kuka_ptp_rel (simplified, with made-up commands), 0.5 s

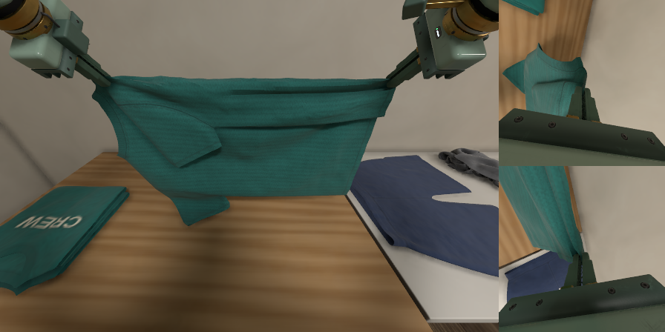R joints 132 53 -79 93 -134 106 -85, 616 -314 423, 72 1 -69, 69 1 72, 4. L joints -19 130 59 93 120 -80 -29, 615 317 424, 72 -1 -69, 69 0 72, 4. Torso joints 223. Base. Head 0 34. Camera 206 0 475, 83 0 -56, 0 -100 0

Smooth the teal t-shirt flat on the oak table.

R: PTP_REL {A1 -0.62, A2 -0.19, A3 0.01, A4 -0.56, A5 -0.05, A6 -0.71, A7 -0.01}
R: GRIP(5.4)
L: PTP_REL {A1 -0.76, A2 0.41, A3 -0.02, A4 -0.70, A5 -0.39, A6 0.70, A7 -0.44}
L: GRIP(0.0)
